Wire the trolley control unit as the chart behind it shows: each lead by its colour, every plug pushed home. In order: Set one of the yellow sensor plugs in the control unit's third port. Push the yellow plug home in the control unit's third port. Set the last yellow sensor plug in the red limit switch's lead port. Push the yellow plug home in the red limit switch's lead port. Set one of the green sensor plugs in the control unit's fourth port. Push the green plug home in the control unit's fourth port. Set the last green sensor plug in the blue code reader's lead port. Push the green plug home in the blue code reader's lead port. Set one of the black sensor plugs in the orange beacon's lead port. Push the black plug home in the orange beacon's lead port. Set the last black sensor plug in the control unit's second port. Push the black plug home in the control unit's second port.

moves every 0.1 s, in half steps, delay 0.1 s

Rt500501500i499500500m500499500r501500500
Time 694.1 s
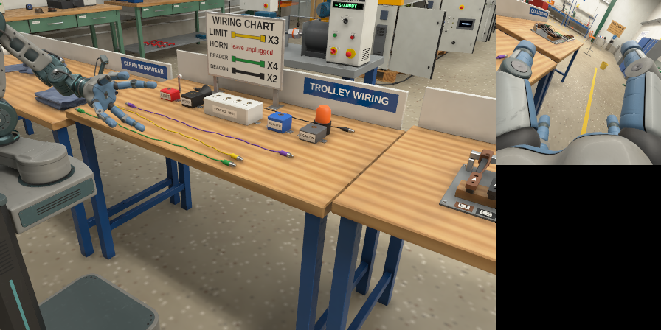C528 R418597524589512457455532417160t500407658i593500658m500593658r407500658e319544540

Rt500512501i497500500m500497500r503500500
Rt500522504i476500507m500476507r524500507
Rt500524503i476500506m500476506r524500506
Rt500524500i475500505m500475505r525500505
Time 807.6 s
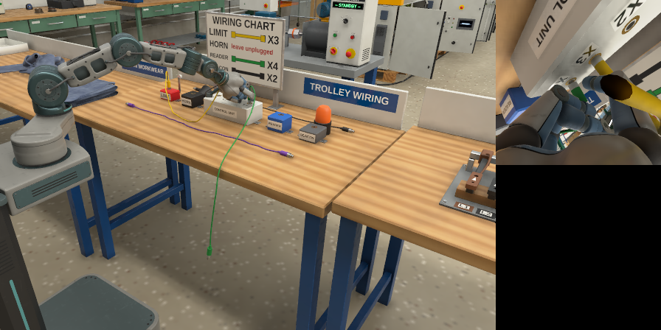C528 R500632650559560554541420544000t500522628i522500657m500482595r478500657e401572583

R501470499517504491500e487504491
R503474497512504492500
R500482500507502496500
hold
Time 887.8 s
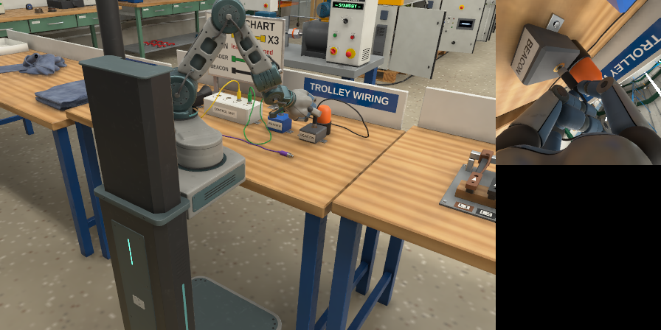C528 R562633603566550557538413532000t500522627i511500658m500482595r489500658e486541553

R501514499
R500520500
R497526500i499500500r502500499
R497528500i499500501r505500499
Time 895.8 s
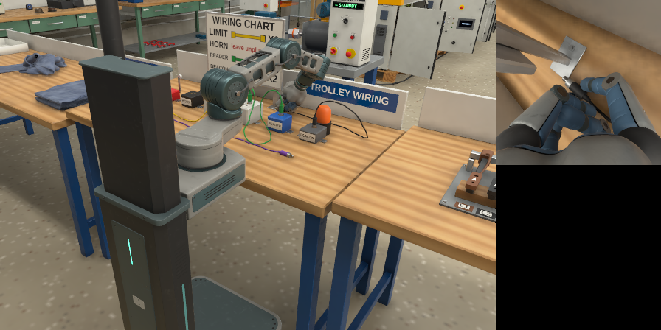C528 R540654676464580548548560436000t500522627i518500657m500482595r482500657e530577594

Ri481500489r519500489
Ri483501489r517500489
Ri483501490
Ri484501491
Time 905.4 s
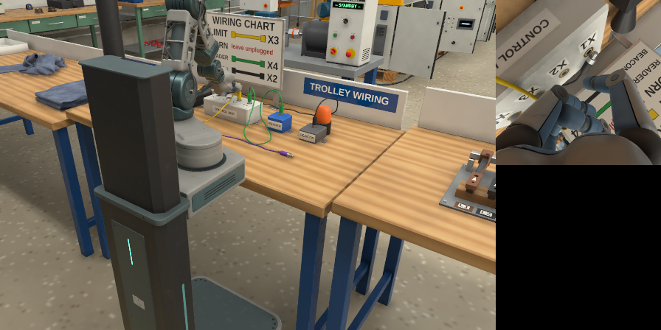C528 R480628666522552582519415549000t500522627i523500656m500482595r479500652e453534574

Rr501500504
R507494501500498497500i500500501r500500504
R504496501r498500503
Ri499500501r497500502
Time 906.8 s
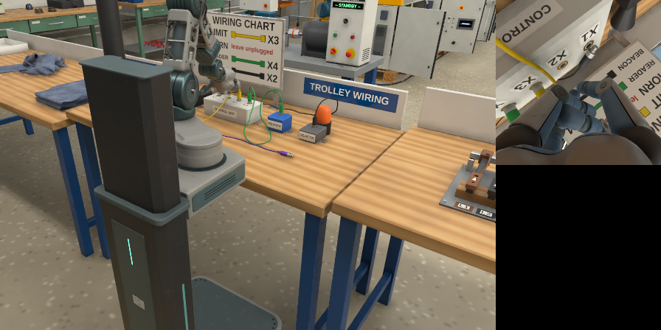C528 R481626666522550583514414548000t500522627i509500658m500482595r491500658e454533573

hold
R497504500
R494508500
R494512500
R497514500
R500518500
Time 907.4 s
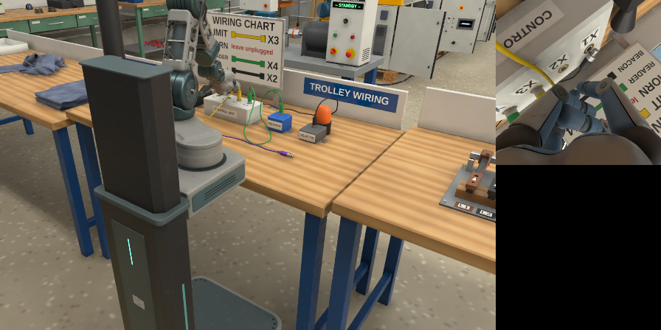C528 R481627666522550583514414548000t500522627i509500658m500482595r491500658e454534574

R500518500
R500516500
R500514500
R501510499
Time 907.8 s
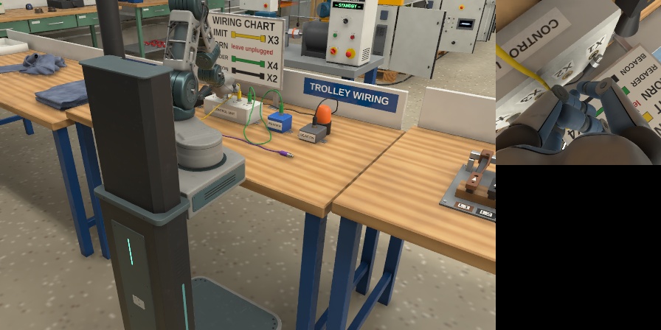C528 R480631666522550583514414548000t500522627i509500658m500482595r491500658e455535577

hold
hold
R500500500
Ri510500500r490500500
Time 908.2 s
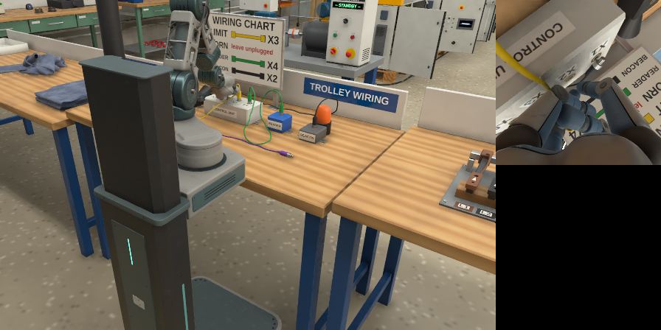C528 R480632666523550583514414548000t500522627i509500658m500482595r491500658e456536578

hold
Ri510500500
Ri506500500r490500500
Ri504500500r491500500
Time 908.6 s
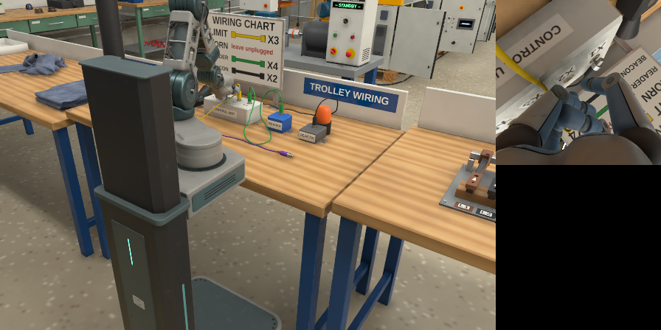C528 R480632666522550583513414548000t500522627i519500658m500482595r487500655e455536578

Rr490500500
Rr486500503
Rr480500507
Rr478500508
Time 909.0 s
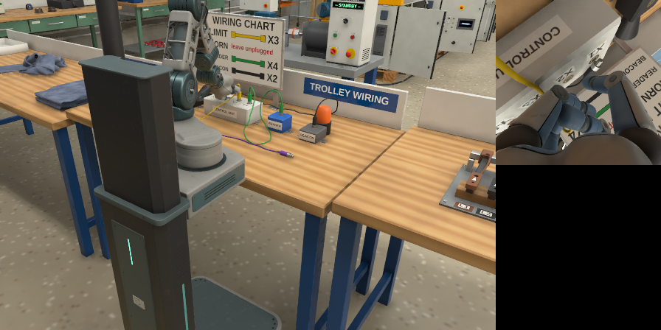C528 R479632666522550583513414549000t500522627i522500658m500482595r484500653e455536578

Rr479500507
Rr480500507
hold
R518502501r483500506
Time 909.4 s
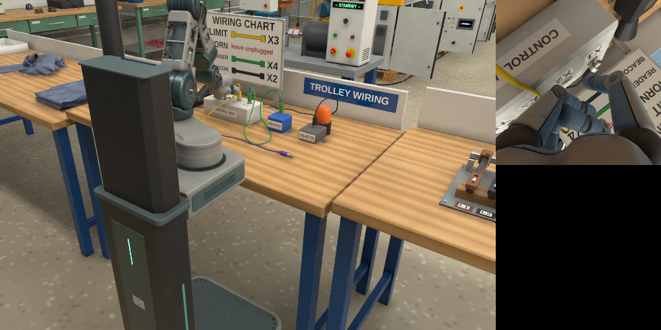C528 R478632666522550583513414549000t500522627i522500658m500482595r477500657e454536578

hold
Ri496500500r494500503
Rr500500503
Rr503500502
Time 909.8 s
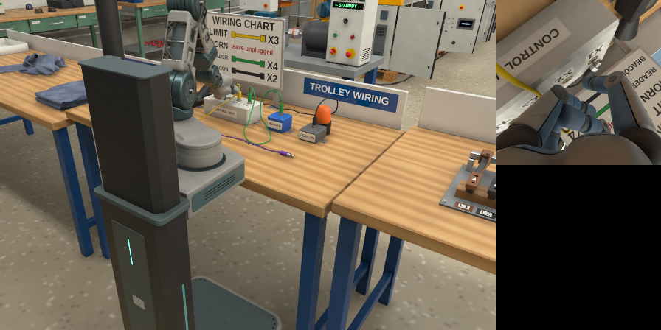C528 R479632665523550583513414549000t500522627i521500658m500482595r480500658e454536578

Rr503500502
R507504504501498501500r499500502
Rr493500501
R503502503r490500500
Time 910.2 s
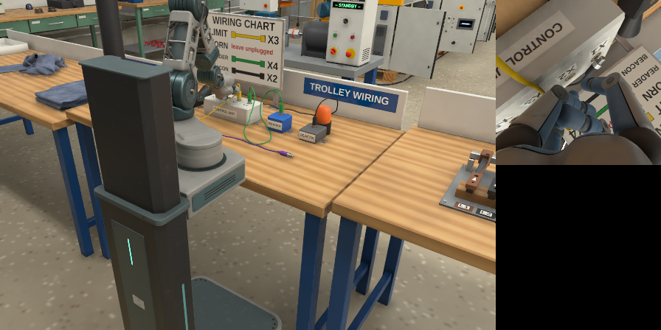C528 R480632665523550583513413548000t500522627i518500658m500482595r488500658e455536578

R503502503
R504502501r490500500
Rr488500501
R508502500r485500504
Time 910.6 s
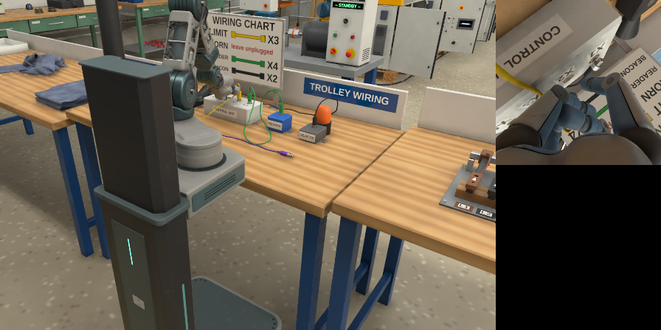C528 R479632666523550584513413548000t500522627i518500658m500482595r485500655e455536578

Rr483500507
Rr487500506
R510500501r491500505
R507488501r495500504
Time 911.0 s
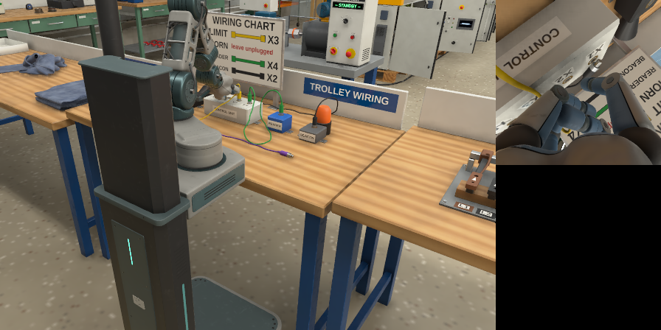C528 R479632666522550584513413548000t500522627i518500658m500482595r481500657e455536578

R502476504499502501500r497500504
R493470510487512505500r500500503
R487466515475524510500r503500500
R488468516470534513500r504500498
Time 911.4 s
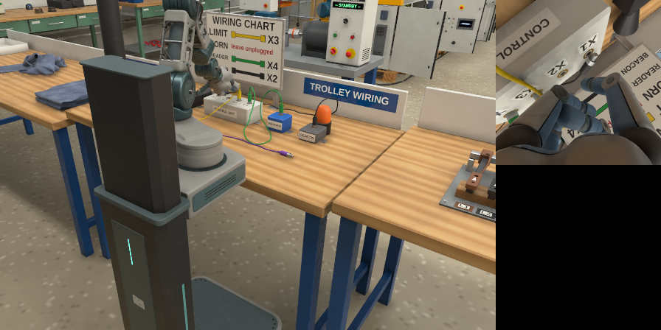C528 R479627667526556579518417553000t500522627i518500658m500482595r479500661e451534574

R495474517468540514500r503500497
R495480520465540517500
R493482520468540520500
R497486519471540523500
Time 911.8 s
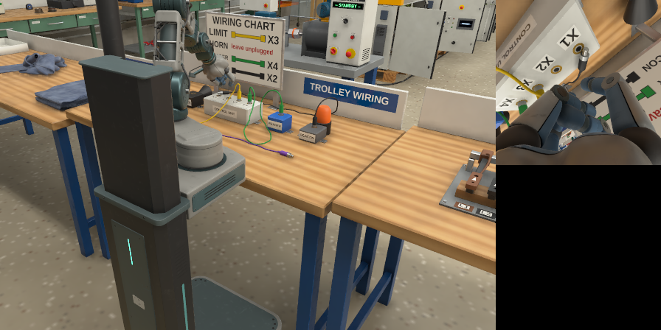C528 R477623670537576554543435562000t500522627i518500658m500482595r482500658e443535574

R504490520472538526500
R505494521473538527500
R505498521475538528500
R504500520477538531500
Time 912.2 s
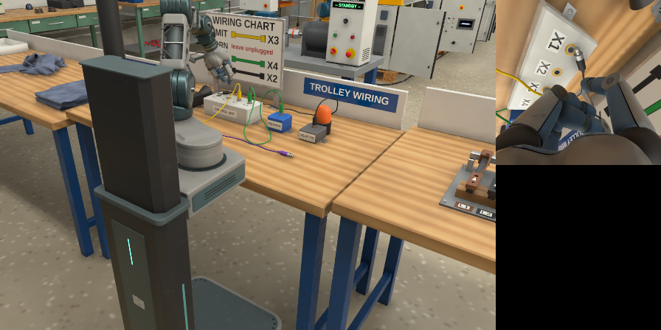C528 R477621673533590527571457556000t500522627i518500658m500482595r482500658e445541587

R507502519480538531500
R509504519483538533500
R509508519486536533500
R511510515490528529500e545554543
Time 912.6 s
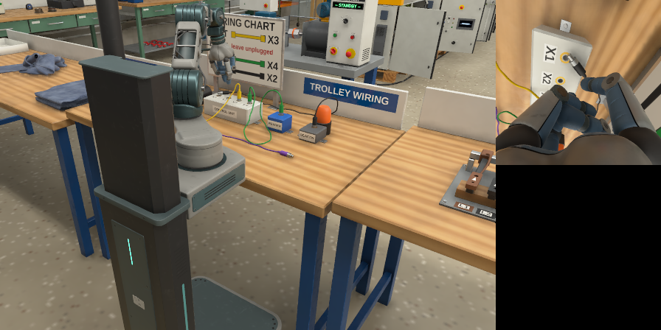C528 R478622677515599507591483537000t500522627i518500658m500482595r482500658e453551602

R509512514494522522500e530556530
R508512512495518517500e521578527
R508516510498510511500e511578524
R510522507499504504500e506558514
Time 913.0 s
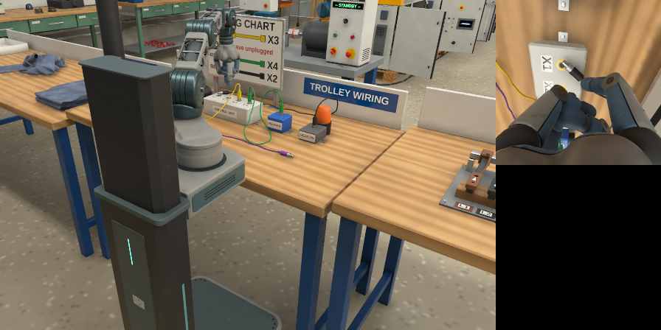C528 R479624680501600500597499523000t500522627i518500658m500482595r482500658e460564610

R503516506
R503506503500500500500
hold
hold
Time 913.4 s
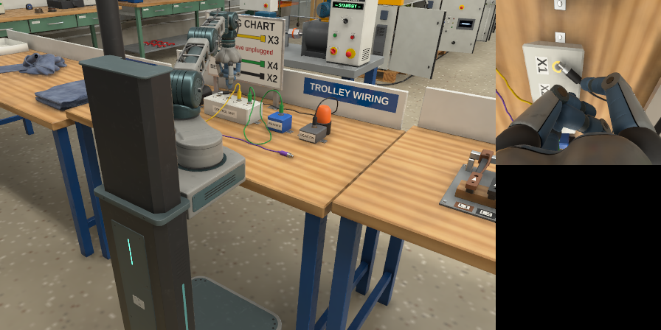C528 R480627680500600500598500522000t500522627i518500658m500482595r482500658e461571612

R490502499
R483508498
R477520498500498500500
R480528498
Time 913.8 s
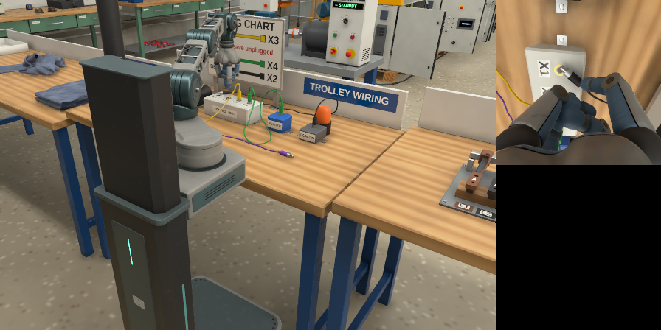C528 R478628680500600500598500522000t500522627i518500658m500482595r482500658e460572612

R486528498
R493524499
R499518499
R500512500
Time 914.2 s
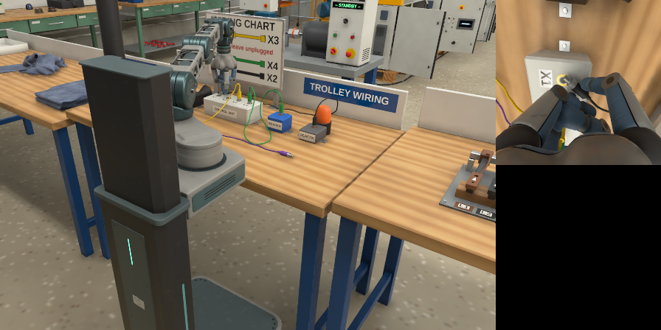C528 R475634680500600500597500523000t500522627i518500658m500482595r482500658e456578611

R500504500
hold
hold
Ri486500494r520500489
Ri483500493
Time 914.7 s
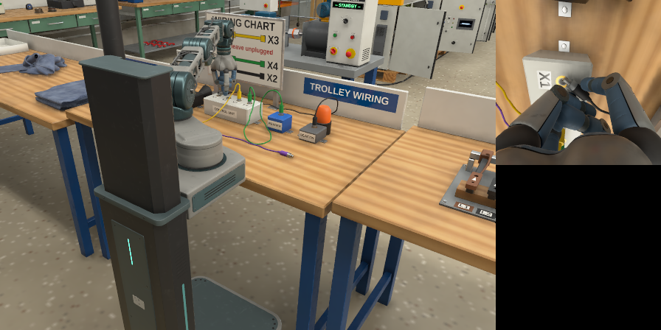C528 R475635680500600500597500523000t500522627i518500658m500482595r482500658e456579611

Ri479500489r520500488
Rr520500487
hold
hold
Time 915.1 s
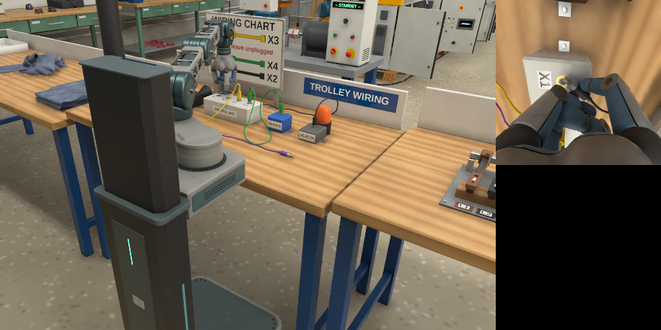C528 R475635680500600500597500523000t500522627i517500658m500482595r488500655e456579611

Ri479500488r519500488
hold
hold
R499498501500506500500
R496494502500514500500
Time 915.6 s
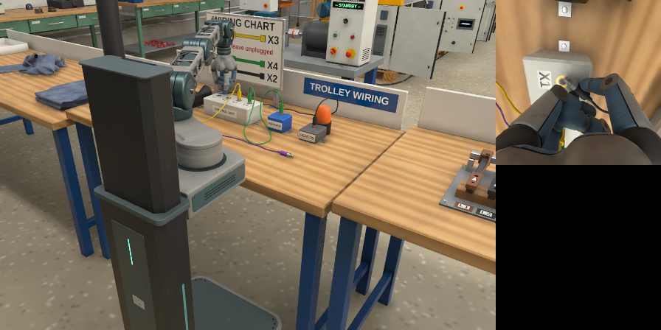C528 R475635680500600500597500522000t500522627i517500658m500482595r488500655e456579611

R494492500500524500500
R493494499500532500500
R492496500500536500500
R492498503500538500500
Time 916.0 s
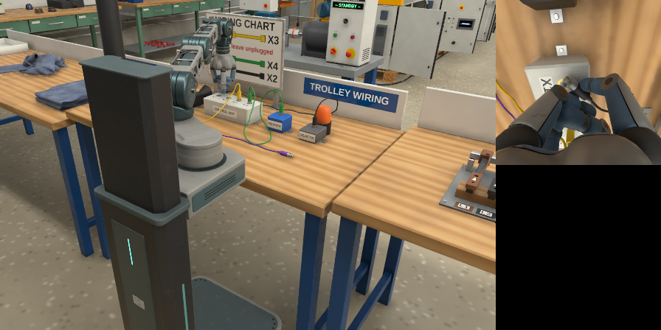C528 R474634680500600500600500503000t500522627i517500658m500482595r488500655e455578612

R493500502500538500500
R493502502500538500500
R492502500500536500500
R494502500500534500500
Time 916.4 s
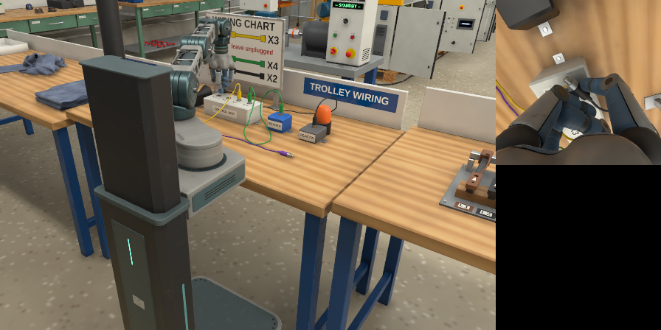C528 R472634681500600500597500475000t500522627i517500658m500482595r488500655e454578613

R496504502500524500500
R496506502500514500500
R497506500
hold
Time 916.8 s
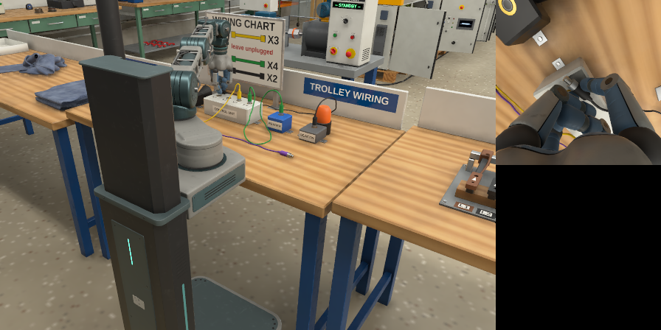C528 R471635681500600500592500460000t500522627i517500658m500482595r488500655e454579614

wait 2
Ri501500500r499500498
Ri502500499r491500500
Ri503500498r491500499
Rr491500499
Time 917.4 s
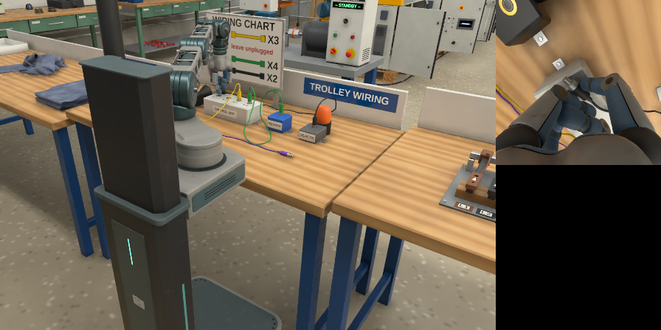C528 R471635681500600500592500460000t500522627i518500658m500482595r485500654e453579614

Ri501500500r497500501
Ri499500501r502500503
Rr505500502
Rr504500502
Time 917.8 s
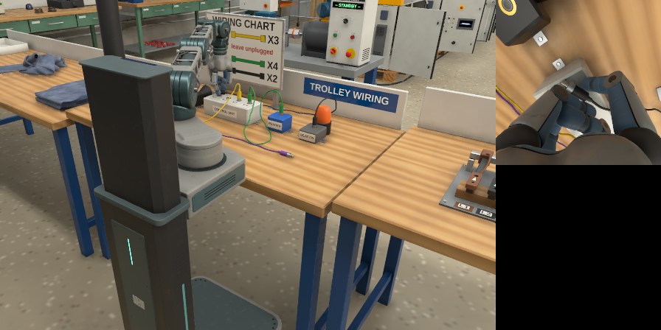C528 R471635681500600500592500460000t500522627i520500657m500482595r478500655e453580614

Ri498500500
Ri499500500
hold
hold
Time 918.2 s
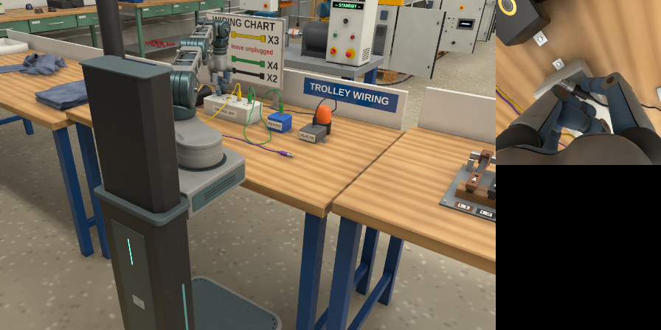C528 R471635681500600500592500460000t500522627i518500657m500482595r482500657e453580614

hold
hold
Re502498489
Re506500484
Ri500500501
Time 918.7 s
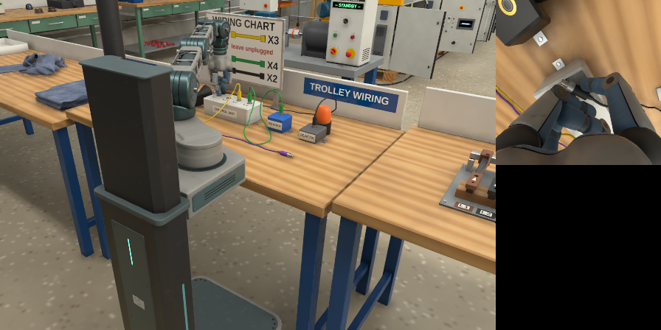C528 R471635681500600500592500460000t500522627i518500657m500482595r482500657e453579614

R500492497i501500501
R500478500503500500500e502474489
R500464500510500492500e489430471
R500454494522500485500e464414451
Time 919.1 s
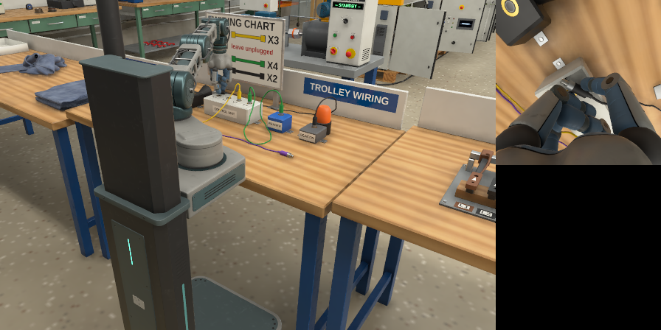C528 R471632681501600501592500460000t500522627i518500658m500482595r482500657e454577611

R498458490530500479500
R501464487537500471500
R508476485541500472500
R515490487543496491500e481458402
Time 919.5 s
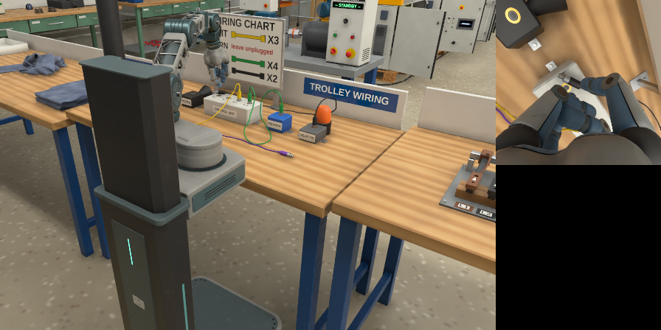C528 R471624680517596524591494460000t500522627i518500658m500482595r482500657e444562597

R519502488539492514500e524460417
R521508492531488534500
R517510496521484546500
R515510498507482552500
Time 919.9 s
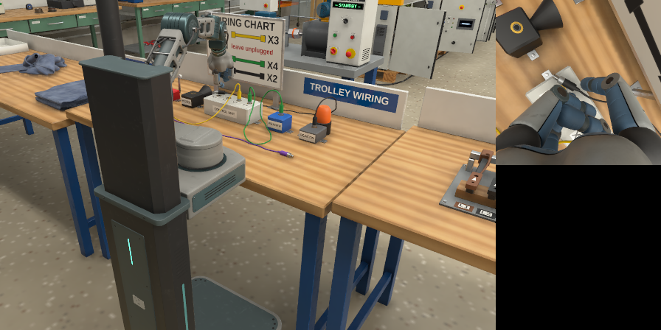C528 R474624679503588548593516466000t500522627i518500658m500482595r482500657e447555581

R517510499496482553500
R519510503487482550500
R519510503480482546500
R517510502476484535500
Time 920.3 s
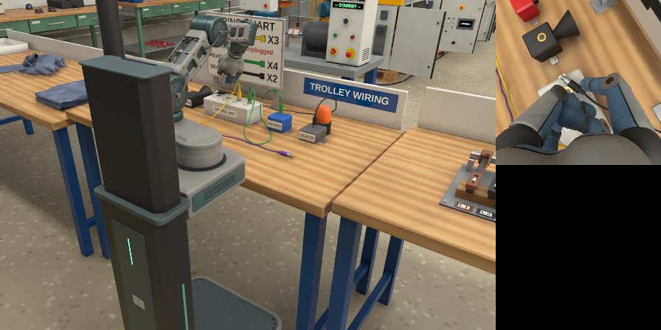C528 R476626679467584542585546475000t500522627i518500658m500482595r482500657e469558589

R516508501476486527500
R508506500478488521500
R510508501484490515500
R508506500488492511500
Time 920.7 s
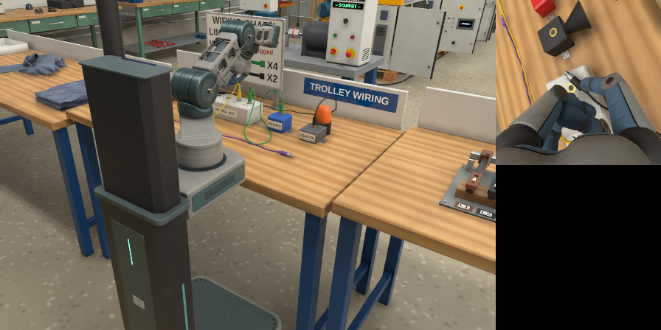C528 R478628679449583524579556474000t500522627i518500658m500482595r482500657e492563603

R503504497492496506500
hold
hold
hold
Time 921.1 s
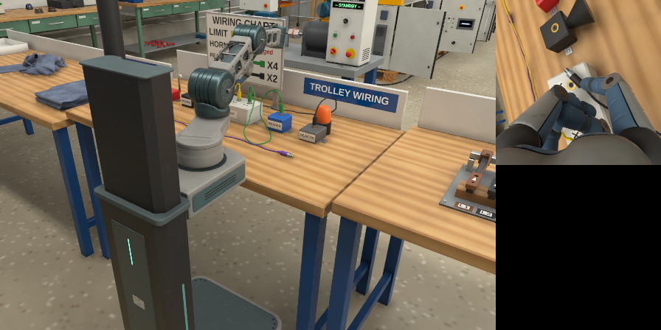C528 R478628678446582519577557473000t500522627i518500658m500482595r482500657e501568607

hold
hold
R488506505500498500500e499496504
R476514508500496500500e493494507
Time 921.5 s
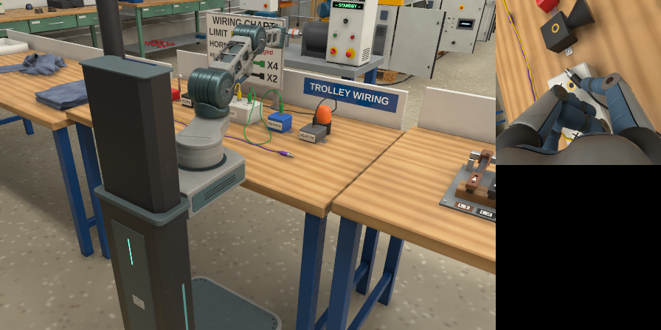C528 R478628679446582519577557473000t500522627i518500658m500482595r482500657e502568607

R476526508500496500500e492496509
R485532505500496500500e494498503
R493528502
R499518501
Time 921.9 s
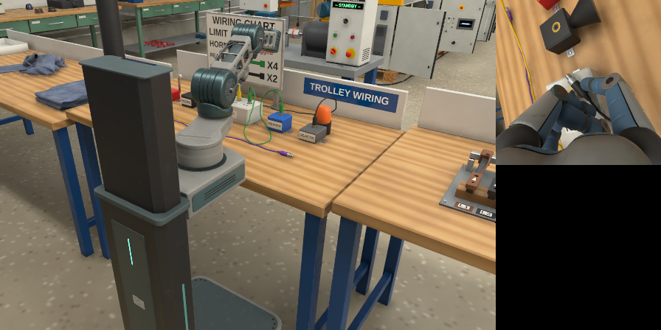C528 R474634680445582517578558475000t500522627i518500658m500482595r482500657e500567608

hold
R500504500i500500499
hold
Ri501500500
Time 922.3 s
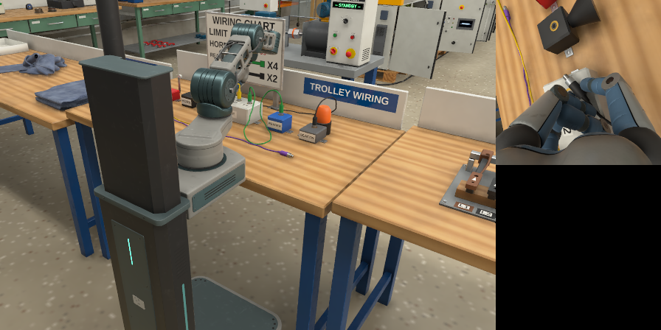C528 R474635680445582517578558476000t500522627i517500657m500482595r482500657e500567608

Rr500500501
Ri488500498r511500499
Ri480500489r520500489
Rr518500489
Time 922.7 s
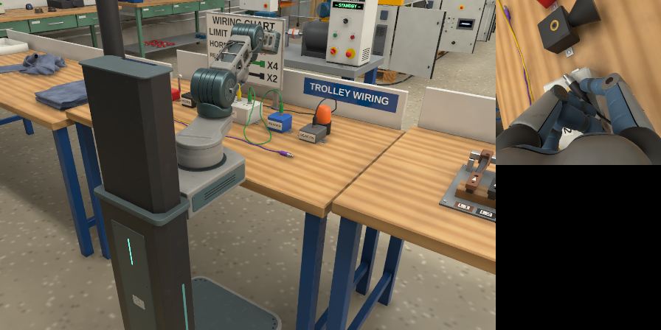C528 R474635680445582517578558476000t500522627i515500657m500482595r484500658e500567608

Rr517501489
Ri484500491r516501490
Ri485500491r516501491
Rr516501491
Rr516501491
Rr516501491
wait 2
R501496501
R501488501
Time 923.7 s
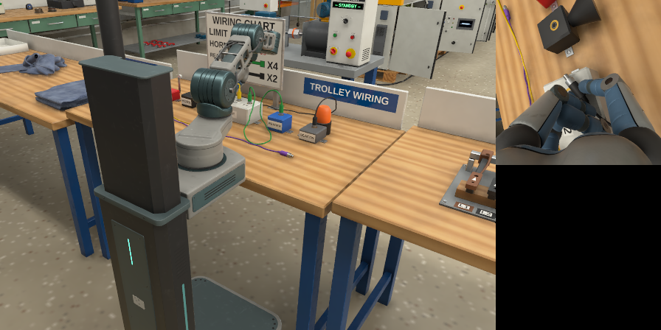C528 R473635680445582517578558476000t500522627i514500656m500482595r485500657e500567608

R499478501
R500472500
R500476500
R501482499
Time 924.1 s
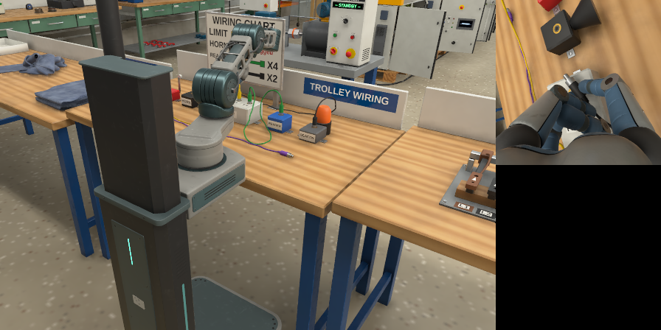C528 R474631680445582517578557475000t500522627i514500656m500482595r485500657e501567608

hold
hold
R500500500
hold
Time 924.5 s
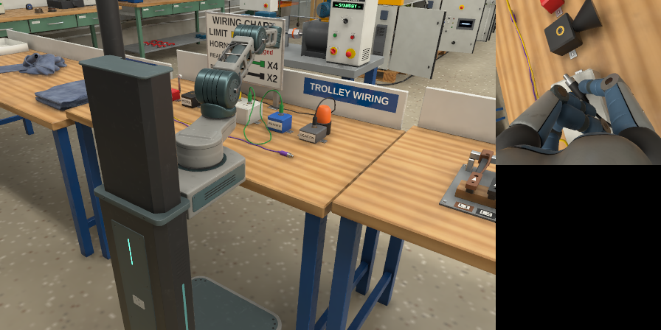C528 R474629680445582517578557475000t500522627i514500656m500482595r485500657e502568608

hold
R498480496503500500500
R495460493508498500500e491442471
R494450486518496495500e476406449
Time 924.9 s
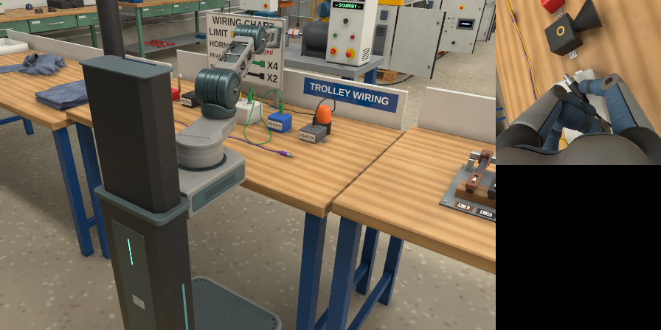C528 R474628680445582518578558476000t500522627i514500656m500482595r485500657e502567607

R496454480526496492500e463396434
R493456478531496490500e458408430
R493458478537494485500e451418423
R496460475547492475500e436418407
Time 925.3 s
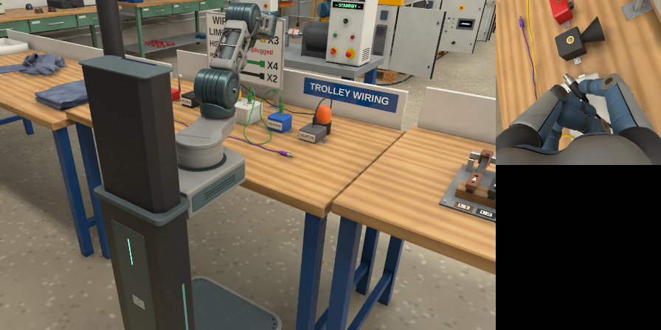C528 R472618677448580531581557488000t500522627i514500656m500482595r485500657e495547595

R493466472553492462500e424426396
R493476472550494451500e418444397
R497484476544494443500
R498490482535496437500
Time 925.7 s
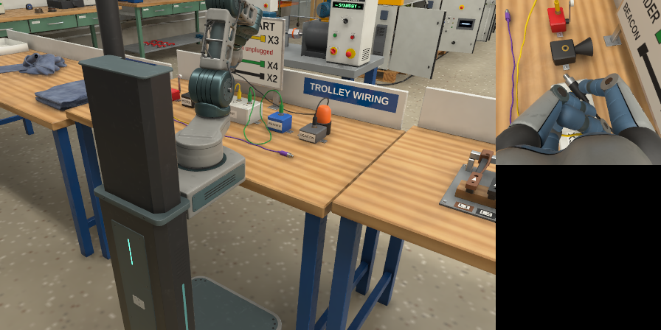C528 R472610673465574557593536510000t500522627i514500656m500482595r485500657e481532574

R498496485528498433500
R501502487519500431500
R504506490509502427500
R502508491501504428500
